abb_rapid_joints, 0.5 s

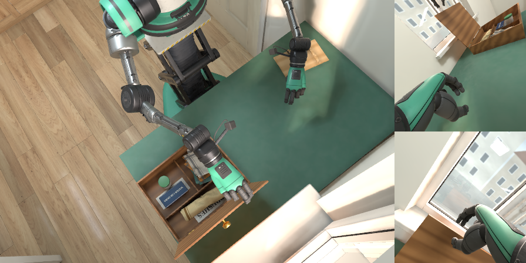R joints 73 25 -34 62 31 -57 15, 758 -242 1201, 44 1 -90, 90 4 44, 36, tips 15 21 124, 23 72 126, 6 72 125, -10 40 66, -22 39 60. L joints 28 52 -37 97 76 -39 -27, 526 196 904, 19 -17 -97, -69 68 -25, 30, tips 15 -24 125, 24 -69 125, 6 -69 125, -10 -40 66, -21 -39 60. Torso joints 337. Base. Camera 882 -348 2203, -34 11 -93, 58 81 -12
T_ROB_R: MoveAbsJ [72.9,24.6,-34.1,61.8,31.4,-56.9,15.1], vmax, fine, tool0;
T_ROB_R: g_MoveTo 35.9;
T_ROB_R: Set_thumb [15.1,21.5,124.4];
T_ROB_R: Set_index [23.4,72.4,125.5];
T_ROB_R: Set_middle [6.5,72.3,125.1];
T_ROB_R: Set_ring [-10.1,40.4,66.5];
T_ROB_R: Set_little [-21.6,39.2,60.1];
T_ROB_L: MoveAbsJ [27.5,52.0,-37.4,96.6,75.7,-39.3,-26.8], vmax, fine, tool0;
T_ROB_L: g_MoveTo 30.2;
T_ROB_L: Set_thumb [15.0,-23.9,124.7];
T_ROB_L: Set_index [23.6,-69.1,125.3];
T_ROB_L: Set_middle [6.3,-69.2,125.2];
T_ROB_L: Set_ring [-9.8,-40.1,65.8];
T_ROB_L: Set_little [-21.5,-38.9,59.7];
Set_torso [336.7];
Set_base [0.0,0.0,0.0];

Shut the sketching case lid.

T_ROB_R: MoveAbsJ [75.9,20.6,-34.7,51.2,31.7,-51.1,11.6], vmax, fine, tool0;
T_ROB_R: g_MoveTo 36.1;
T_ROB_R: Set_thumb [15.0,21.0,124.5];
T_ROB_R: Set_index [23.2,72.3,125.5];
T_ROB_R: Set_middle [6.5,72.3,125.5];
T_ROB_R: Set_ring [-10.1,40.4,66.8];
T_ROB_R: Set_little [-21.2,39.3,60.3];
T_ROB_L: g_MoveTo 30.1;
T_ROB_L: Set_thumb [15.1,-23.8,124.7];
T_ROB_L: Set_middle [6.3,-69.3,125.2];
T_ROB_L: Set_ring [-9.8,-40.0,65.6];
T_ROB_L: Set_little [-20.9,-39.0,59.1];
Set_base [0.2,0.0,0.0];
